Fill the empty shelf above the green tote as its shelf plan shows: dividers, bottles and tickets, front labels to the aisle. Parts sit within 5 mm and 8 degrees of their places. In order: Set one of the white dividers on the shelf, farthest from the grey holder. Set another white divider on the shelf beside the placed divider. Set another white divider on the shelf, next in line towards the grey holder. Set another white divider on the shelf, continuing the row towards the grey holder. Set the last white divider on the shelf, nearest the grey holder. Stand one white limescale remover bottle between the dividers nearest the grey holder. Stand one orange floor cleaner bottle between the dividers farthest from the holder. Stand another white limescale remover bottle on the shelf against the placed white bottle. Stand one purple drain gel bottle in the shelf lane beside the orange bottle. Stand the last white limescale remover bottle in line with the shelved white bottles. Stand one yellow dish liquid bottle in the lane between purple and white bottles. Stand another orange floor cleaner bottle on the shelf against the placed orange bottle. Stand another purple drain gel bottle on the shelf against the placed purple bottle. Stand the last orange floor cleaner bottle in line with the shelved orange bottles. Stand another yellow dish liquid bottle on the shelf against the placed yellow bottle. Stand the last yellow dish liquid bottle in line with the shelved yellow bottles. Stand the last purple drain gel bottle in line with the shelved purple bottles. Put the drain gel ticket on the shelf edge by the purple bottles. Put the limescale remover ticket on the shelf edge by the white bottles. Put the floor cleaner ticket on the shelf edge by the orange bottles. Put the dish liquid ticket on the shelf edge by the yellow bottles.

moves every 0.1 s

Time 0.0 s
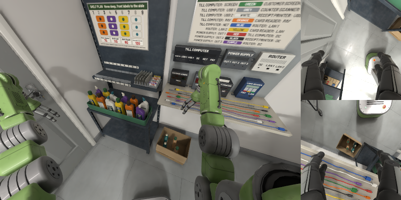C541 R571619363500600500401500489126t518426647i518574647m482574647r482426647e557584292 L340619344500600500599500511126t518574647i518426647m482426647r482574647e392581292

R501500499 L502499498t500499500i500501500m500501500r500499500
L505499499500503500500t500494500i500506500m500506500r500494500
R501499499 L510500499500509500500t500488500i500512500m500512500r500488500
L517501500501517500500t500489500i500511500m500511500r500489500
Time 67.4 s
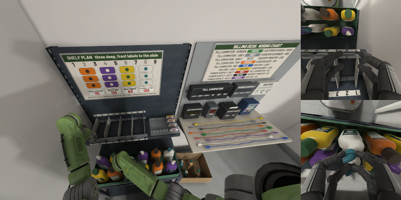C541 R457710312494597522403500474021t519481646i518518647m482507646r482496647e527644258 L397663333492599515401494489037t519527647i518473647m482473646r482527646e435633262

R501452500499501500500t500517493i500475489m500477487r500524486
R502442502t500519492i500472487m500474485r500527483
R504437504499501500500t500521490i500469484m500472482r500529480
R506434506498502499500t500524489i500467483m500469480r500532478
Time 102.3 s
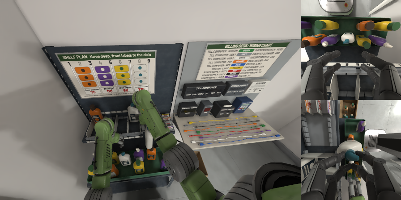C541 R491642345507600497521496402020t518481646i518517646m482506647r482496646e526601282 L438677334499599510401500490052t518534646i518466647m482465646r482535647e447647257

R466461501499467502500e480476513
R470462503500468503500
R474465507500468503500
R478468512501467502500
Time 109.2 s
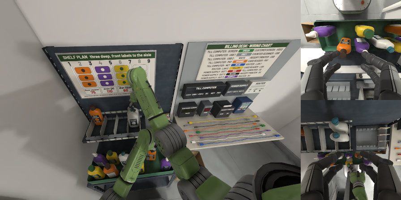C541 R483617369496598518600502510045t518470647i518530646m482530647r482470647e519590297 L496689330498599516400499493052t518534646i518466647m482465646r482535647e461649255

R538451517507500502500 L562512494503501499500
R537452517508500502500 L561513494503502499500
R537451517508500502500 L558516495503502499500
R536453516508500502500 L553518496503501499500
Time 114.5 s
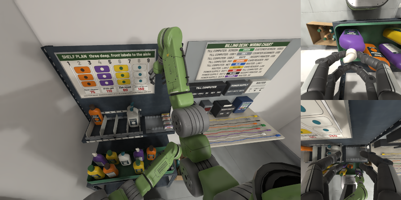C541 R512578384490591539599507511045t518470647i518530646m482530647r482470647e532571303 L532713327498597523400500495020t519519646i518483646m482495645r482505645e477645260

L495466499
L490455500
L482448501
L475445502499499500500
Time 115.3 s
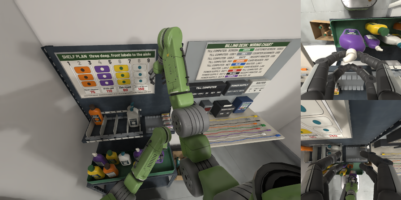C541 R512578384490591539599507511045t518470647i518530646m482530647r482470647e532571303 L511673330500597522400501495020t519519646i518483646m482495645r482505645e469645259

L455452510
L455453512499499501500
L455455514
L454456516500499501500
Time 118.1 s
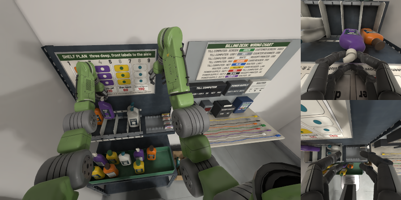C541 R512578384490591539599506511045t518470647i518530646m482530647r482470647e533571302 L410621397498597523401501489020t518519646i518483646m482495645r482505645e429586312

hold
hold
L502505498501499501500
L503514498503498501500
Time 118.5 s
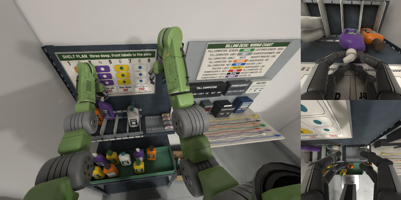C541 R512578384490591539599506511045t518470647i518530646m482530647r482470647e533571302 L410623397497597524401500488020t518519646i518483646m482495645r482505645e429588312

L503522498503497501500
L502524498504497500500
L502525498504498500500
L501525497504498501500
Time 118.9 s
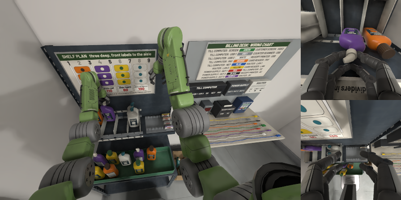C541 R512578384490591539599506511045t518470647i518530646m482530647r482470647e533571302 L410634397496596529401500485020t518519646i518483646m482495645r482505645e431599308

L501520497
L502516497
L502510497
L502507497
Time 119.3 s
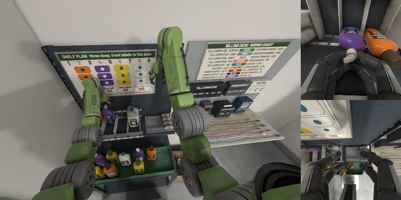C541 R512578384490591539599506511045t518470647i518530646m482530647r482470647e533571302 L410641397495595531401500484020t519519646i518483646m482495645r482505645e431605306

hold
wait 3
L500501498t500488496i500518493m500516492r500484492
Lt501500500i500501500m500501500r500499500
Lt500501500i500499500m500499500r500501500
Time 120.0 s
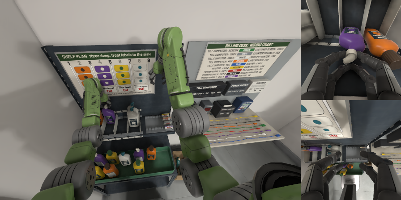C541 R512578384490591539599506511045t518470647i518530646m482530647r482470647e533571302 L410641397495595531401500484021t519519646i518482646m482494646r482506646e431605306

Lt500502500i500499500m500499500r500501500
Lt500502500i500499500m500499499r500501499
L500499499t500503500i500498500m500498500r500502500
Lt500508500i500492500m500487500r500513500
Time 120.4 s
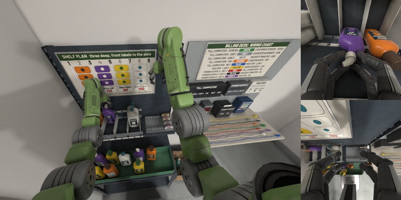C541 R512578384490591539599506511045t518470647i518530646m482530647r482470647e533571302 L410642397495595530401500484026t519522646i518480646m482492645r482508646e431606306

Lt500511500i500488500m500479501r500521501
Li500491500m500481501r500519501
Lt500503500i500496500
Lt500498500r500505500
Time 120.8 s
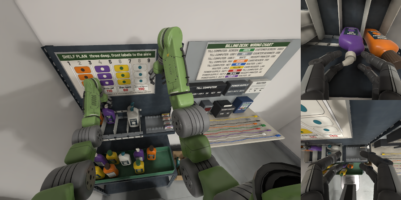C541 R512578384490591539599506511045t518470647i518530646m482530647r482470647e533571302 L410642397495595531401500484047t519532646i518470647m482472647r482528647e431605306

hold
L501499498
L502499498
hold
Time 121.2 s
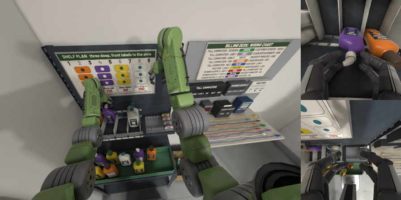C541 R512578384490591539599506511045t518470647i518530646m482530647r482470647e533571302 L410642397495595531401500484044t519530646i518470647m482471647r482530647e431606306

hold
hold
L502497488t500505500i500496500m500495500r500505500
L503496478
L504494469
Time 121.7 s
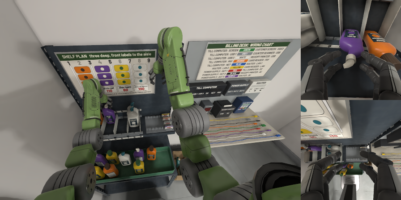C541 R512578384490591539599506511045t518470647i518530646m482530647r482470647e533571302 L411641393495595531401500484050t519534646i518467647m482468647r482533647e432609303

L504491464
L505491461
L508495461498500499500
L514509462497500499500
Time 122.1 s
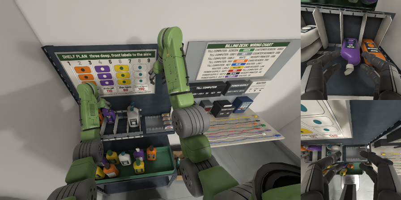C541 R512578384490591539599506511045t518470647i518530646m482530647r482470647e533571302 L413638378495595531401500484053t519535646i518466647m482466647r482534647e433617294

L519524462496500499500
L524537463495500499500
L526543465495500500500
L528547467495501500500
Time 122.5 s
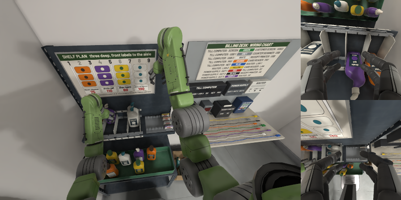C541 R512578384490591539599506511045t518470647i518530646m482530647r482470647e533571303 L422652363496596526401500484053t519535646i518466647m482466647r482534647e439629280

L527548468495501499500
L527549469496501499500
L526549470496500499500
L526549470496500499500
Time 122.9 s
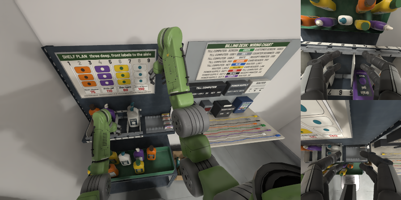C541 R512578384490591539599506511045t518470647i518530646m482530647r482470647e533571303 L433673350497598521401500485053t519535646i518466647m482466647r482534647e445640266

L525549471496501499500
L523550473
L520548477498500499500
L514541484
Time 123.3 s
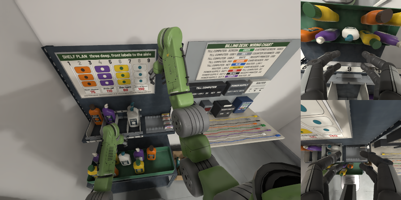C541 R512578384490591539599506511045t518470647i518530646m482530647r482470647e533571303 L441691340497599517401500486053t519535646i518466647m482466647r482534647e448647253

L508532490499500500500
L504521495
L501511498
L500504499
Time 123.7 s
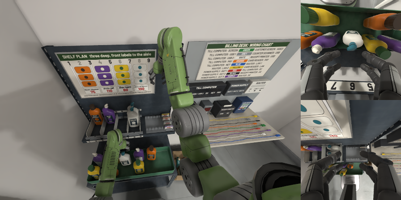C541 R512578384490591539599506511045t518470647i518530646m482530647r482470647e533571303 L445704337498599515401500486053t519535646i518466647m482466647r482534647e449649251

hold
hold
hold
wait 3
L500499500
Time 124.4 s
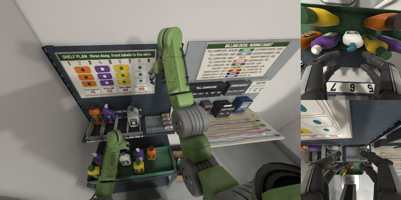C541 R512578384490591539599506511045t518470647i518530646m482530647r482470647e533571303 L444704337498599515401500486053t519535646i518466647m482466647r482534647e449649250

hold
hold
hold
L500509499500501500500t500496500i500505500m500505500r500495500
L500518499
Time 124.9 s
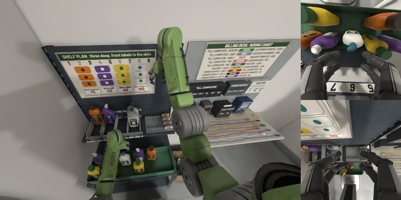C541 R512578384490591539599506511045t518470647i518530646m482530647r482470647e533571303 L444705337498599515401500486051t519534646i518467647m482467647r482534647e449649251

L500523500t500496500i500505500m500505500r500495500
L500522500t500496500i500505500m500505500r500495500
L498518499t500496500i500505500m500505500r500495500
L497512498t500496500i500505500m500505500r500495500
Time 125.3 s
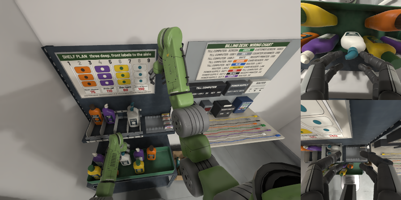C541 R512578384490591539599506511045t518470647i518530646m482530647r482470647e533571303 L444715337498599515401500486039t519528646i518473647m482473647r482527647e449650251

L497505499t500496500i500505500m500505500r500495500
L498501498t500496500i500505500m500505500r500495500
Lt500496500i500505500m500505500r500495500
Lt500496500i500505500m500505500r500495500
